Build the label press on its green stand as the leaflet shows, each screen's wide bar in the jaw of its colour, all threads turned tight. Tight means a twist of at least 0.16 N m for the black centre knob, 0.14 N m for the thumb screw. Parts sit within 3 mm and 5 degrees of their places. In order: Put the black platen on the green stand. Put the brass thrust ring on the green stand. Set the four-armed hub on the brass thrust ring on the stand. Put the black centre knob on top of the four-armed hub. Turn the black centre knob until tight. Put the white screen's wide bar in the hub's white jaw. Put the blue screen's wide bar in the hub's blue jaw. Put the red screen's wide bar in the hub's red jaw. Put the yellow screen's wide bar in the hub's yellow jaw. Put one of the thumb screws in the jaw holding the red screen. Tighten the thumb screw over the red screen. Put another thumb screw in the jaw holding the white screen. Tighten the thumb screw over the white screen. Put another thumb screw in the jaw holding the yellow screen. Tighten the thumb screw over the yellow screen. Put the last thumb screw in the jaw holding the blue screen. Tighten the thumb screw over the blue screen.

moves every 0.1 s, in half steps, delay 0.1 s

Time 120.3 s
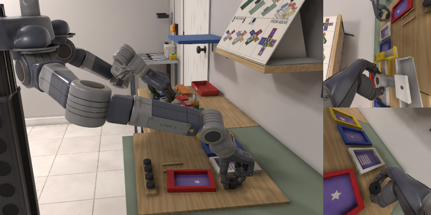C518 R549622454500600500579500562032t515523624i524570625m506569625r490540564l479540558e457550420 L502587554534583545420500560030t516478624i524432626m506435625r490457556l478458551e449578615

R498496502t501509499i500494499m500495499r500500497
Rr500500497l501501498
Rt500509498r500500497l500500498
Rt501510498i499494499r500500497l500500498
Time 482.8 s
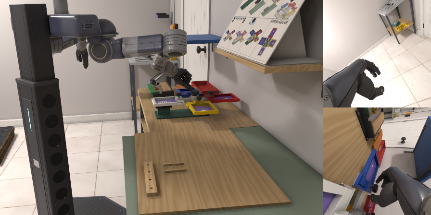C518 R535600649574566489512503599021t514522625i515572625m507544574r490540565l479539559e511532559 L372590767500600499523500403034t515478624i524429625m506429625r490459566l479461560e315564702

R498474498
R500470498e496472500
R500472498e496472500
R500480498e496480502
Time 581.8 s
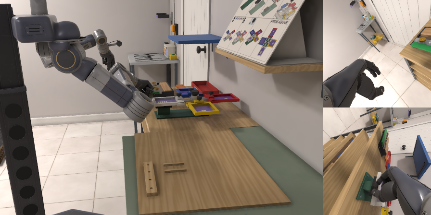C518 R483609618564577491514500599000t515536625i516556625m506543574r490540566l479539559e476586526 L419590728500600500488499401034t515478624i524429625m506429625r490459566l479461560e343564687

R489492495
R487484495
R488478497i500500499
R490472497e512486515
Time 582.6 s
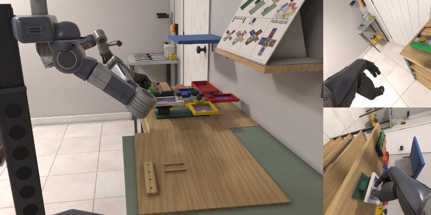C518 R481601618564577491514500599000t515536625i516558625m506543574r490540566l479539559e479584530 L420590728500600500488499401034t515478624i524429625m506429625r490459566l479461560e343564687

hold
hold
R507496493502502502500
R514492486505506505500
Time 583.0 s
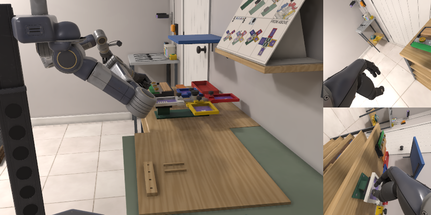C518 R481601617563577491514500599000t515536625i516557626m506543574r490540566l479539559e478584529 L419590728500600500488499401034t515478624i524429625m506429625r490459566l479461560e343564687

R527484477507512509500
R538478467512518513500
R549476460514522518500
R557476455517524520500
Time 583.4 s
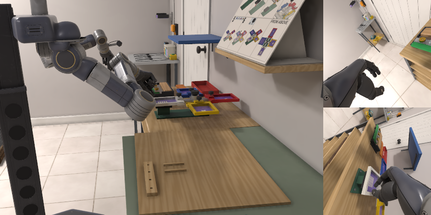C518 R489597611554584490527494596000t515536625i516557626m506543574r490540566l479539559e477585523 L419590728500600500488499401034t515478624i524429625m506429625r490459566l479461560e343564687

R561482452517526520500e489506457
R561488452517526520500e489506459
R561492452517526520500e485508462
R560496450517524520500
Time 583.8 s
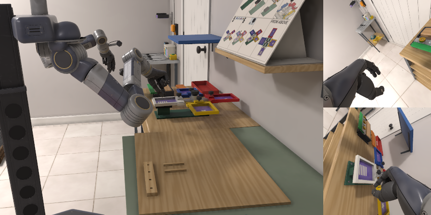C518 R502595602538592492546488588000t515536625i516557626m506543574r490540566l479539559e474587513 L420590728500600499488499401034t515478624i524429625m506429625r490459566l479461560e343564687

R562498450517524520500
R562498450517526520500
R562498448515526520500
R560498448515526520500
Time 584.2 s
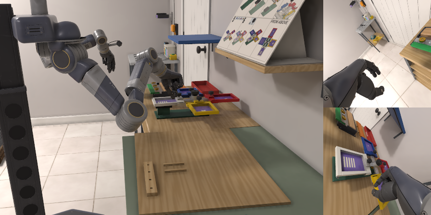C518 R515595591522597498564487576000t515536625i516557626m506543574r490540566l479539559e470589508 L420590728500600500488499401034t515478624i524429625m506429625r490459566l479461560e343564687

R560498450517526520500
R560500450517526520500e498496484
R560504450517524520500
R560508450517524520500
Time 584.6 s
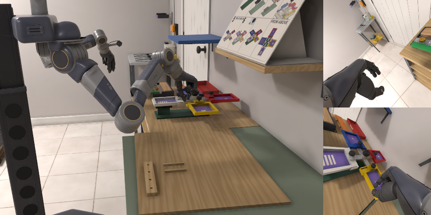C518 R528595581507600507579490561000t515536625i516557626m506543574r490540566l479539559e470589505 L420590728500600500488499401034t515478624i524429625m506429625r490459566l479461560e343564687

R557516453517526520500
R555522453516526518500
R549526458514522516500
R540524463512518515500
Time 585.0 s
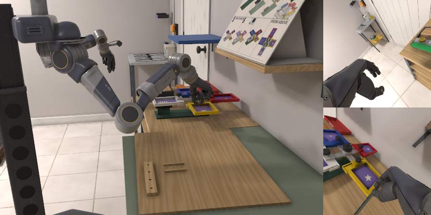C518 R539600572495598519589496545000t515536625i516557626m506543574r490540566l479539559e469589504 L420590728500600500488500401034t515478624i524429625m506429625r490459566l479461560e343564687

R527516475509514511500
R518510484505510507500
R507504493
hold
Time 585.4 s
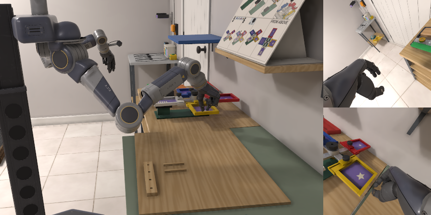C518 R544603568490597524593500538000t515536625i516557626m506543574r490540566l479539559e469589504 L420590728500600500488500401034t515478624i524429625m506429625r490459566l479461560e343564687

hold
R500510502
R500520504
R501524506e496504500
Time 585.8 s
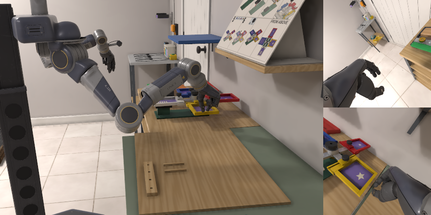C518 R544605569490597524593500538000t515536625i516557626m506543574r490540566l479539559e469590505 L420590728500600500488500401034t515478624i524429625m506429625r490459566l479461560e343564687

R501522506500498498500
R501516506
R499512508
R499506508
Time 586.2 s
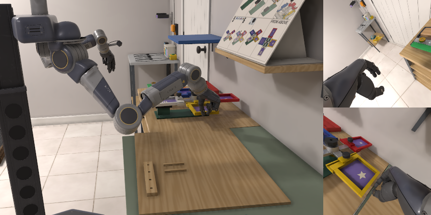C518 R544609571490597523592500539000t515536625i516557626m506543574r490540566l479539559e468591505 L420590728500600500488500401034t515478624i524429625m506429625r490459566l479461560e343564687

R499500506
R498498504
R498498504
R497498504
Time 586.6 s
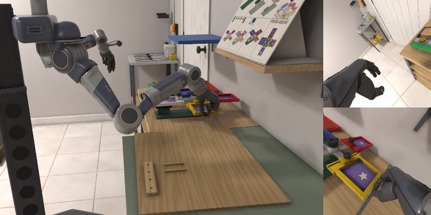C518 R544609572491597523592500539000t515536625i516557626m506543574r490540566l479539559e468591506 L420590728500600500488500401034t515478624i524429625m506429625r490459566l479461560e343564687

R497498504
R497500504
R498500504
R498498500i500500499
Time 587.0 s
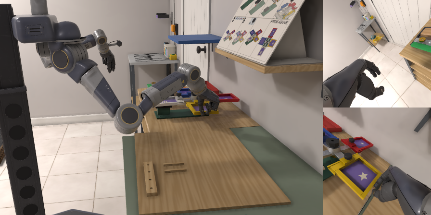C518 R544609573491597523592500539000t515536625i516557626m506543574r490540566l479539559e468591506 L420590728500600500488500401034t515478624i524429625m506429625r490459566l479461560e343564687

R497498494
R499494490
R501490488
R501482488i500501501
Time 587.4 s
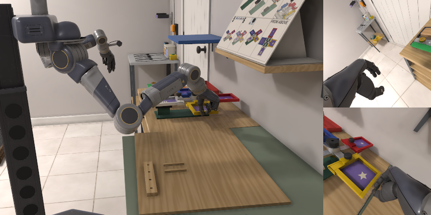C518 R544608572491597523592500539000t515536625i516557625m506543574r490540566l479539559e468591506 L420590728500600500488500401034t515478624i524429625m506429625r490459566l479461560e343564687

R501476488
R501468490
R499466492
R498476496
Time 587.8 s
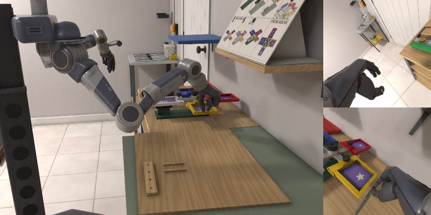C518 R544602570491597523592500539000t515536625i516558626m506543574r490540566l479539559e470588505 L420590728500600500488500401034t515478624i524429625m506429625r490459566l479461560e343564687

hold
hold
hold
R500494498
R498486498t500497500i499503500
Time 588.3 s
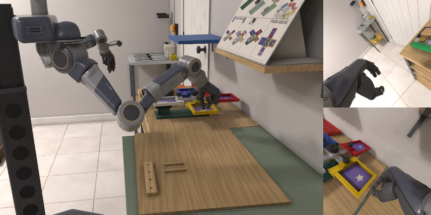C518 R544601570491597523592500539000t515536625i516558626m506543574r490540566l479539559e471588505 L420590728500600500488500401034t515478624i524429625m506429625r490459566l479461560e343564687

R492480499500496498500t500489500i499512500
R484476500500490496500t500481500i499520500
R476474499499484492500t500475500i499525500
R468476498497478488500t500478499i500521499e494498483
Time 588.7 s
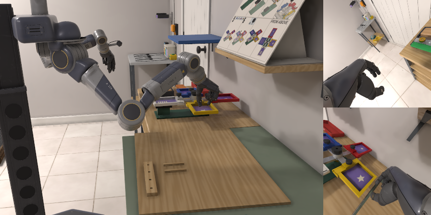C518 R542596570492597522589497545027t515518625i515577626m506543574r490540566l479539559e471587504 L420590728500600500488500401034t515478624i524429625m506429625r490459566l479461560e343564687

R458482499494472487500
R453484498496468486500
R454486500496468486500t500498500i500502500
R454486500496468484500
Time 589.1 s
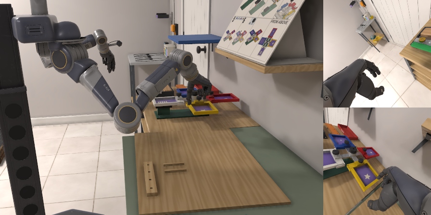C518 R533592570498598518576490564047t515504624i515589625m506543574r490540566l479539559e467589500 L420590728500600500488500401034t515478624i524429625m506429625r490459566l479461560e343564687

R454488500494468487500
R453488498494468487500
R454488500496468486500
R456488499496470486500
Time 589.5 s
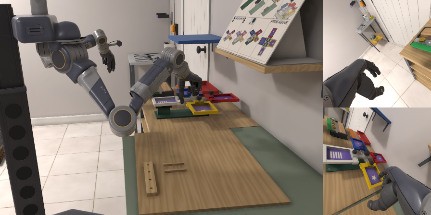C518 R523590570506599515557485580047t515504624i515590625m506543574r490540566l479539559e464591498 L420590728500600500488500401034t515478624i524429625m506429625r490459566l479461560e343564687

R455486497496470486500
R455486497496470486500
R456488499494470487500e492498487
R456488499494470487500e494496487
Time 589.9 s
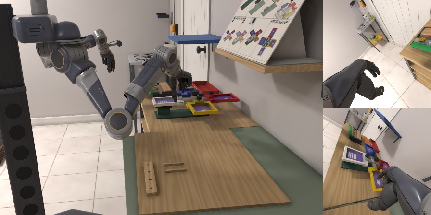C518 R514587570513598513536483592047t515504624i515590625m506543574r490540566l479539559e461591495 L420590728500600500488500401034t515478624i524429625m506429625r490459566l479461560e343564687

R455486497496468486500
R453488498496468486500
R453488498494468487500
R453488498494468485500
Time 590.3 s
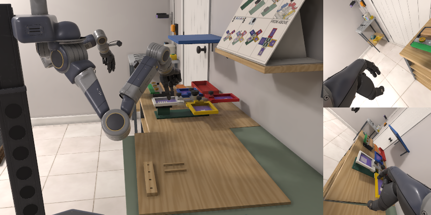C518 R504584570521597514511484598047t515504624i515590625m506543574r490540566l479539559e460592493 L420590728500600500488500401034t515478624i524429625m506429625r490459566l479461560e343564687

R453486498496468484500
R453488498496470486500
R460488499497472488500
R466490498497476490500
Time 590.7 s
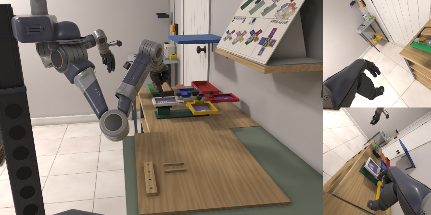C518 R495582570528595516487487598047t515504624i515590625m506543574r490540566l479539559e459591492 L420590728500600500488500401034t515478624i524429625m506429625r490459566l479461560e343564687

R475492497497484492500
R484496498498490496500
hold
R498498498500498500500
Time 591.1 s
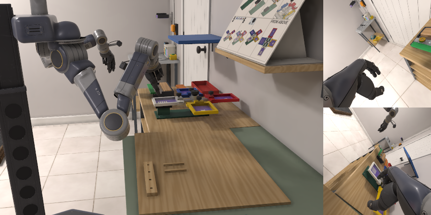C518 R491581570530594517478489597047t515504624i515590625m506543574r490540566l479539559e459591492 L420590728500600500488500401034t515478624i524429625m506429625r490459566l479461560e343564687

hold
hold
hold
hold
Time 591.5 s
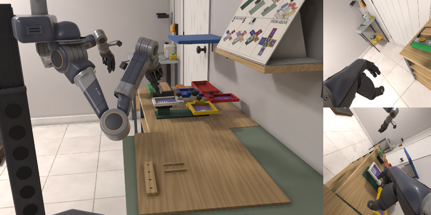C518 R491581570530594517477489597047t515504624i515590625m506543574r490540566l479539559e460591492 L420590728500600500488500401034t515478624i524429625m506429625r490459566l479461560e343564687

hold
hold
hold
hold
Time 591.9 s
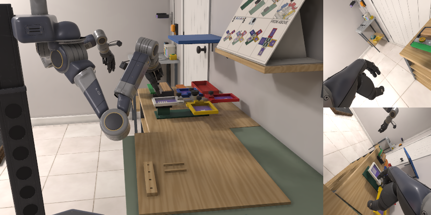C518 R491581570530594517477489597047t515504624i515590625m506543574r490540566l479539559e460591492 L420590728500600500488500401034t515478624i524429625m506429625r490459566l479461560e343564687

done
